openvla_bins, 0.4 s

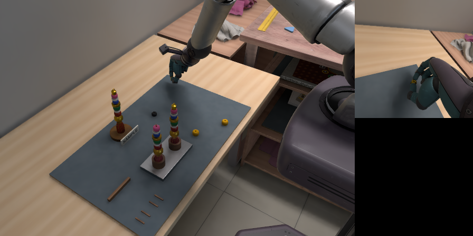R -20 -144 1176, -24 74 62, -21 -67 72, 3, tips 18 34 106, 18 59 108, 6 45 63, -10 42 56, -22 42 51. Base. Camera 1512, -1 -73 -68

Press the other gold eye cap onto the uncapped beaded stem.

123 133 51 128 98 100 0 128 128 128 128 128 128 128 128 128 128 128 128 128 128 128 128 128 128
